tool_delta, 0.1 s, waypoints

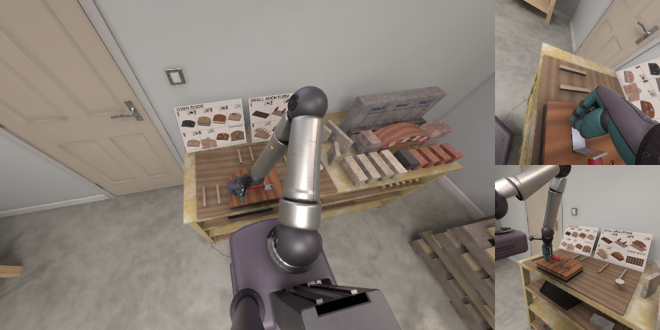R -61 818 366, 7 100 -3, -94 8 33, 0, tips 13 38 124, 21 42 122, 3 59 126, -13 57 122, -28 50 109. Base. Camera 1681, 0 83 56, 100 0 0

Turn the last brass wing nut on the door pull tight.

R500500500500500499500t511539477i499492496m502487494r501491496l500501500 B500500500
